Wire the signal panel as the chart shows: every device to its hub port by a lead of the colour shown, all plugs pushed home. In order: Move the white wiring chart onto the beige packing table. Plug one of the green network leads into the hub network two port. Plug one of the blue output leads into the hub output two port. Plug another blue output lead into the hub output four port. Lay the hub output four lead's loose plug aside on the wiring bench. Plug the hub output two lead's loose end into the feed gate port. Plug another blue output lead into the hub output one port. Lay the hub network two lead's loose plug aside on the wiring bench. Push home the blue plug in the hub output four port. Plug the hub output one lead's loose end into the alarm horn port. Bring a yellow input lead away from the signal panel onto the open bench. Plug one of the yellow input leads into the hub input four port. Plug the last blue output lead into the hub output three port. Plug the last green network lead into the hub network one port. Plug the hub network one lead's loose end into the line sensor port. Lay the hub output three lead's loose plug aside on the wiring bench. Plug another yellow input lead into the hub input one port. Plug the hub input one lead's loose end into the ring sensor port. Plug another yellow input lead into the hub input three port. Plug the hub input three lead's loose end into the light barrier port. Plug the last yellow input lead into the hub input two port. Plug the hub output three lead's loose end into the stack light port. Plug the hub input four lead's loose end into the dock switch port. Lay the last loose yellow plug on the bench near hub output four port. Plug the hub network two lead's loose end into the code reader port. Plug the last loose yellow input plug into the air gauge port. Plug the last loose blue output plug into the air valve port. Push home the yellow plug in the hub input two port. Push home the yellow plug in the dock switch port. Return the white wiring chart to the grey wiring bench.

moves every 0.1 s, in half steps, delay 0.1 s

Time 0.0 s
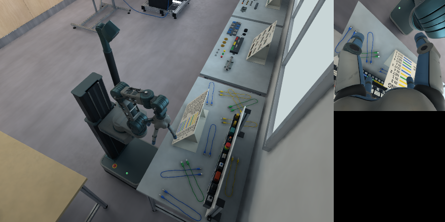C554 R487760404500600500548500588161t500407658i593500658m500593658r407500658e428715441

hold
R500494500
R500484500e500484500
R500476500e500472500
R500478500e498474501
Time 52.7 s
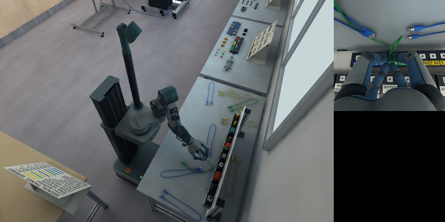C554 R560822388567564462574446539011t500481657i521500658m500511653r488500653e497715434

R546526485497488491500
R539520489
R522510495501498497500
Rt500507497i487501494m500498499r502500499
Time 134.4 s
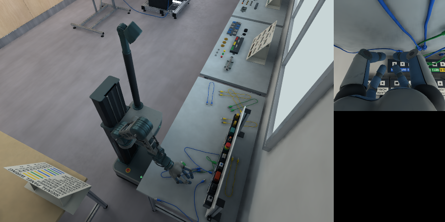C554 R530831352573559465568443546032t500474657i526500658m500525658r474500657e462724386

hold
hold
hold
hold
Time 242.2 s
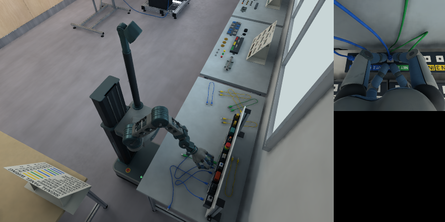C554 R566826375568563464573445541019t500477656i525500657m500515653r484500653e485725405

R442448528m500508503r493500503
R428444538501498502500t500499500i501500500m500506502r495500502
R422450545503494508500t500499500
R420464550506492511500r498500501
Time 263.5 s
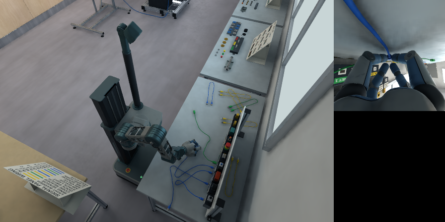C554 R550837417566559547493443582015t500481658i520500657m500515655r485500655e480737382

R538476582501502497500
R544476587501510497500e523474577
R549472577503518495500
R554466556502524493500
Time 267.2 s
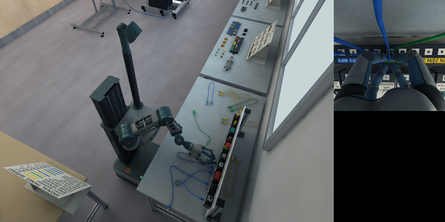C554 R572825384586526456548431554020t500478658i523500658m500517655r483500655e491749422

hold
Rt500505499i495500500m500500502r500500502
hold
Rt500502499i498500499m500503501r497500501
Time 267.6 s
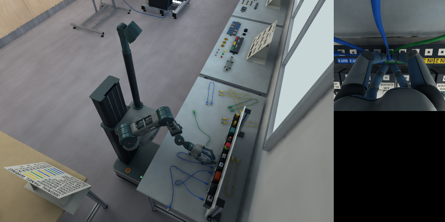C554 R572825384586525456548431554019t500479658i523500658m500517656r483500656e491749422

Rt500504498i494500497m500498499r502500499
Rt500506496i490500494m500494496r506500496
Rt500506497i490500495
Rt500506498m500495498r505500498
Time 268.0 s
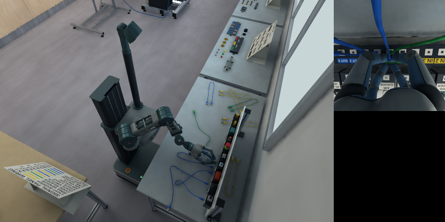C554 R572825384586525456548431554015t500482657i522500657m500516656r484500656e491749422

hold
R498496501
R492492503
R485482507
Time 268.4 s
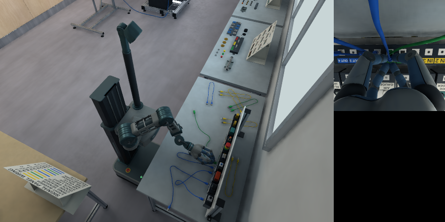C554 R572825384586525456548431554011t500482657i521500657m500512654r488500654e491749422

R477468512e485470511
R466450511e473450509
R456434506501500502500e466432505
R449424487502500506500e451408480
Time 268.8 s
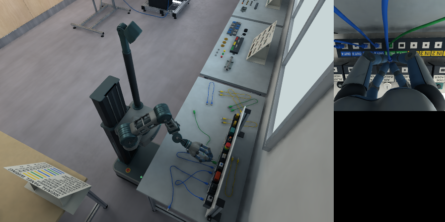C554 R567818386586526456548431554011t500482657i521500657m500512654r488500654e487742424

R450426464505498515500e429386444
R451434442509498520500e407382415
R452442432509496520500e386404409
R455452427508496518500e376436423
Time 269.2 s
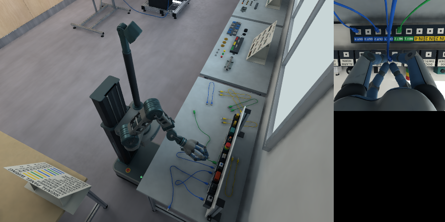C554 R556803380584535458554433552011t500482657i521500657m500512654r488500654e473720414

R454462418508496516500e380462443
R458474413507496515500e408480459
R463488409507498515500e442492466
R471504406507498515500e473502465
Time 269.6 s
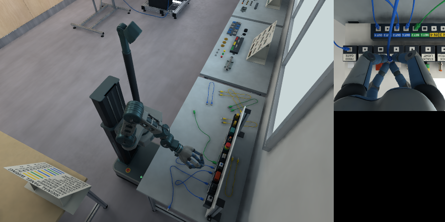C554 R546796363580547462561438549011t500482657i521500657m500512654r488500654e450711401

R481520405507500515500
R492530412507502515500
R509536425507506515500
R522534446506506513500
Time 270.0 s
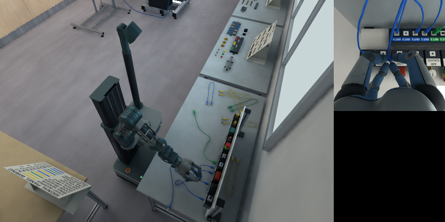C554 R542800343574557464567442546011t500482657i521500657m500512654r488500654e449712393

R532524468
R527514485
hold
hold
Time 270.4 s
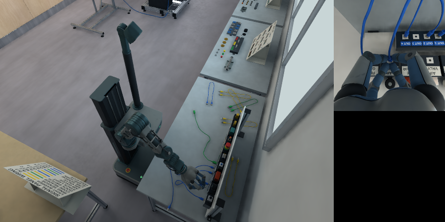C554 R547805335570562464572445543011t500482657i521500657m500512654r488500654e457716387

hold
R500500500
R504502499500502500500t500511494i483501492m500491495r509500495
R509502495501506502500t500518490i473501485m500481488r519500488
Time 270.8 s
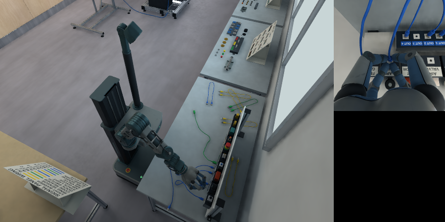C554 R547805335570562464572445543011t500482657i521500657m500512654r488500654e457716387

R511502494501506502500t500520487i468501480m500478484r523500484
R509500495t500520488i466501479m500478484r522500484
R505500496500502500500i466501479m500478484r522500484
Rt500520487i461501473m500475480r525500480
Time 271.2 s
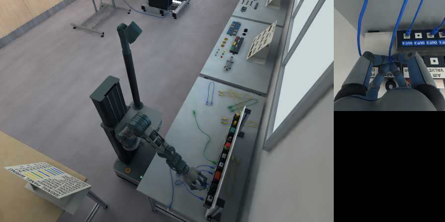C554 R549806334568563462573445540004t500486655i521500657m500509652r491500652e460716387

Rt500521487i460501471m500474479r526500479
Rt500520488i461501473m500474480r526500480
Rt500521487i459501470m500473478r527500478
R502500499i459502470m500472478r528500478
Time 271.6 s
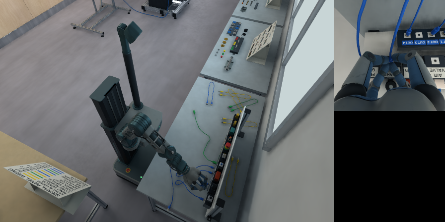C554 R549806334568563461574445540003t500487654i521500657m500509652r491500652e460716387

R503500497i459502470
R505500496i459502470
R507500496i459502470m500473478r527500478
R509500497t501520488i459502470
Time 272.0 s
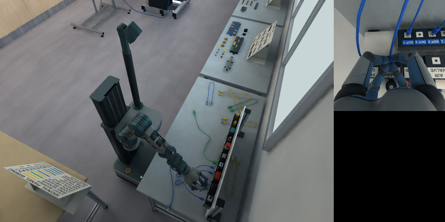C554 R550806333568563461574445540003t500487654i521500657m500509652r492500652e461716387

R511498494t501520488i459503470
R515498493t501519488i459503470r527500479
R518496492t501519488i459503470m500473479
R522496491t501519489i459503470
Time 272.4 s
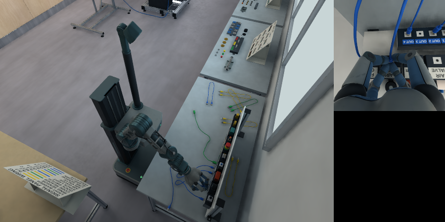C554 R551806333567563462574445540003t500487654i522500657m500508652r491500652e462717386

R526496489t501520488i458503469m500472478r528500478
R524496490t501520488i457503468m500472477r528500477
R519494494t500522485i458500469
hold
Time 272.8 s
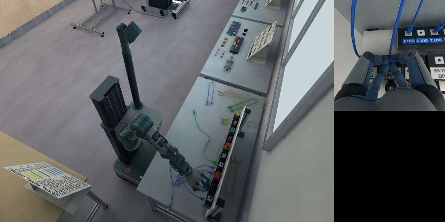C554 R553806332567564462574446539003t500487654i522500657m500509652r492500652e463717385

hold
R513496496t500511494i476500487m500485490r515500490
R506498498t500500501i499500500m500500501r500500501
R504500499t500498500i502500500m500502500r498500500
R502500499t500496500i503500500m500504500r496500500
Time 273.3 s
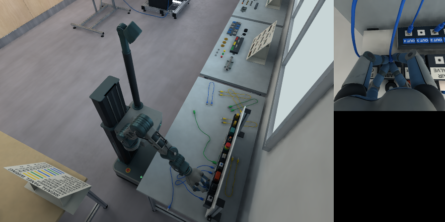C554 R553806332567563462574446540006t500486655i524500658m500510653r490500653e463717386

R501500502t500496499i503500499m500504499r496500499
Rt500497500
R499500503t500498500r498500500
R495500504i499500500m500502501
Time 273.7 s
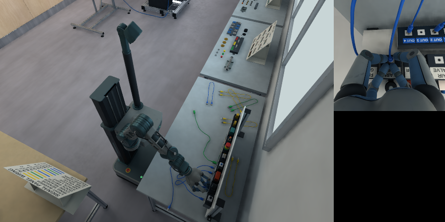C554 R553806332568563461574445540013t500481654i527500657m500513652r486500652e463717386

R489498506
R485496507
R478494509t500499501m500503501r497500501
R471490514t500497502m500507503r493500503
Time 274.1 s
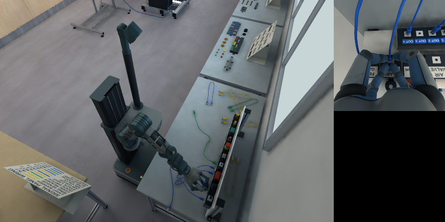C554 R550805334568563461574445540015t500481654i526500657m500514653r486500652e461716387

R462474519501498502500t500495502m500509504r491500504
R454462528501494504500t500495502r492500504
R449448538502486512500m500505502
R452438545504480520500m500503501r497500501
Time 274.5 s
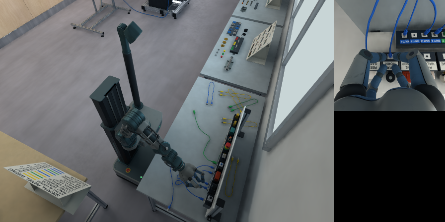C554 R541799339567564464574447542028t500476657i526500657m500523656r477500656e452713391

R465434552506474523500m500503501r498500501
R480436553506472523500t500499500
R490440554504470526500
R497442556504470526500r499500500
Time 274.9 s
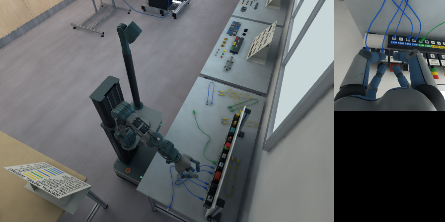C554 R534786350561576477573457554032t500474657i526500657m500525657r475500658e439709399

R502442558504472526500
R508442561506472525500
R513444565504470526500
R518448568504470526500
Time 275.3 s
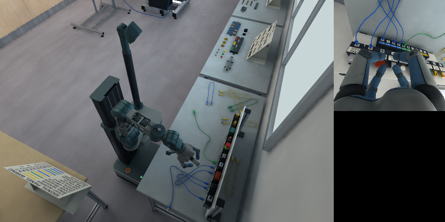C554 R534774363550586492567468567033t500474657i526500657m500526657r474500657e438708401

R525450576504472524500
R534454584506474523500
R542458587504480520500
R546464588503486514500
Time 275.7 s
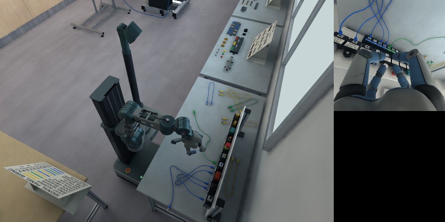C554 R540763380535594503557476579033t500474657i526500657m500526657r474500657e448708400

R544472582503492508500
R538478570501496502500
R525488542
hold
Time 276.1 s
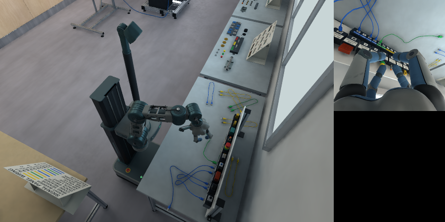C554 R548758396531595505554479581033t500474657i526500657m500526657r474500657e458708400

hold
hold
B501500500
B506500500
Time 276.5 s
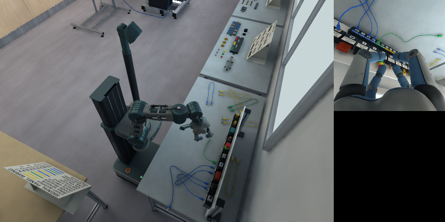C554 R549758397531595505554478581033t500474657i526500657m500526657r474500657e459708401

B517500500
B529500499
B540500498
B549500497
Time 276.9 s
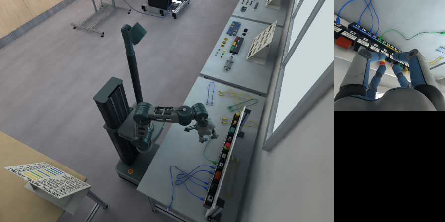C554 R557757393531595505554478581033t500474657i526500657m500526657r474500657e466708398

B556500497
B560500498
B563500499
B563500499
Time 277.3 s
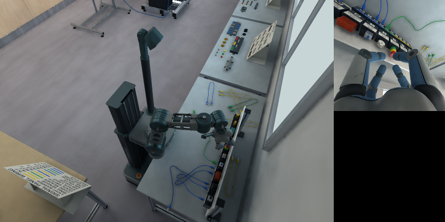C554 R580758382531595505554478581033t500474657i526500657m500526657r474500657e487708388

B561499499
B556499499
B549500501
B540500503
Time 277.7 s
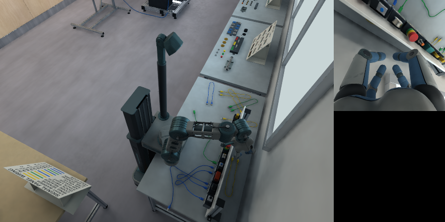C554 R603758370531595505554478581033t500474657i526500657m500526657r474500657e511708376

B529500501
B517500500
hold
hold
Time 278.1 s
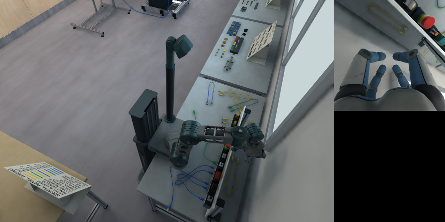C554 R613758366531595505554478581033t500474657i526500657m500526657r474500657e524708370

hold
hold
R503522501499484503500 B500500500
R503544501497468505500
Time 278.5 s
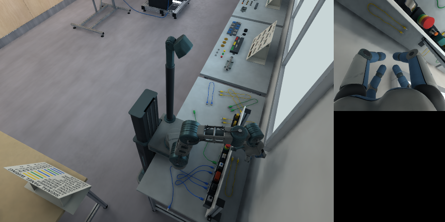C554 R613758366531595505553478582033t500474657i526500657m500526657r474500657e523708370

R504554501497462505500
R503554503499462504500
R501552504499464504500
R501552504499464504500
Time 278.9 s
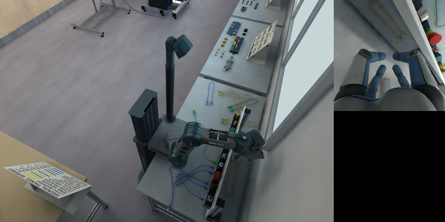C554 R613769367525596512529481594033t500474657i526500657m500526657r474500657e527709368

R503556508501462502500
R505560509504464499500
R506566511504464494500
R504568513508464491500
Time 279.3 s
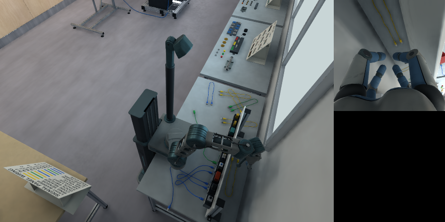C554 R614782369520596519503480598033t500474657i526500657m500526657r474500657e532711366

R507572521511466490500
R510576524513468489500
R512582530515472489500
R515586537517476488500
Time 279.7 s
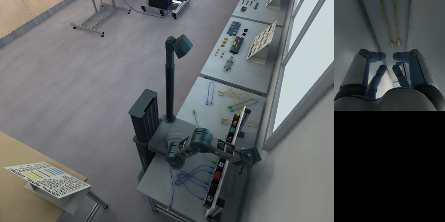C554 R616798373520593532476473593033t500474657i526500657m500526657r474500657e537714363

R518590540518480490500e546540480
R520588542516482491500
R518582542514486491500
R518576540513492494500
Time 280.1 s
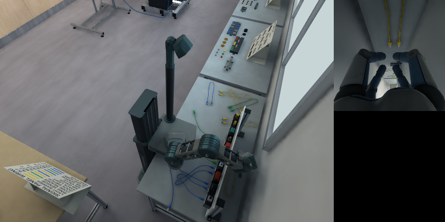C554 R620817383520587546460464585033t500474657i526500657m500526657r474500657e547722359

R515560531509494497500
R511544521505496496500
R506522513
hold
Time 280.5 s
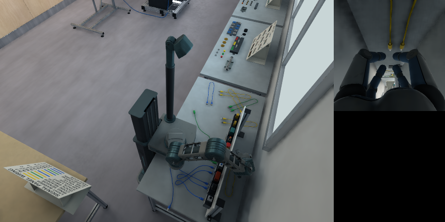C554 R623829389520583552456461581033t500474657i526500657m500526657r474500657e556730358

R500500500
hold
hold
Re506496500
Re517484501
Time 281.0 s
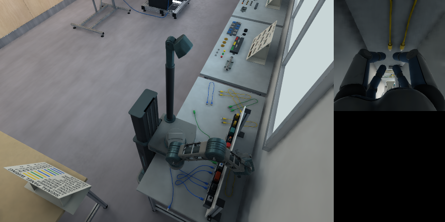C554 R623829389521583552456461581033t500474657i526500657m500526657r474500657e557730358

Re520478504
Re530468507
R503500501e523478507
Re519486506
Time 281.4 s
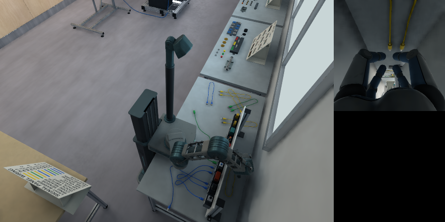C554 R623829389521583552456461581033t500474657i526500657m500526657r474500657e560726359

Re520484508
Re523484511
hold
hold
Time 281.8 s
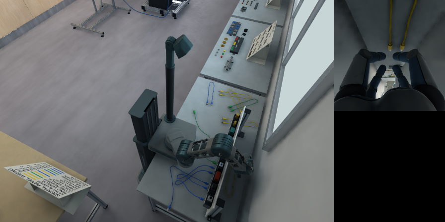C554 R623829389521583552456461581033t500474657i526500657m500526657r474500657e564722360

hold
hold
R501516508502500499500
R501532515506500498500
